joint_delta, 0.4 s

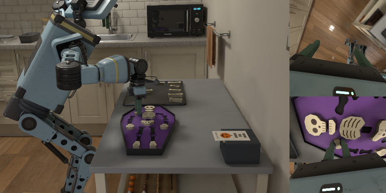R joints 135 107 -104 127 -95 91 24, 306 -505 33, -2 -1 -100, -7 -100 1, 22. L joints 37 120 19 105 126 -102 23, 376 441 321, 0 0 -100, 0 -100 0, 110. Torso joints 315. Base. Camera -89 -1840 555, 29 91 -31, 95 -31 -3

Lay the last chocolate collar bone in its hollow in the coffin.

R539465528532543556581500 L499500500500500501500500 B500500500
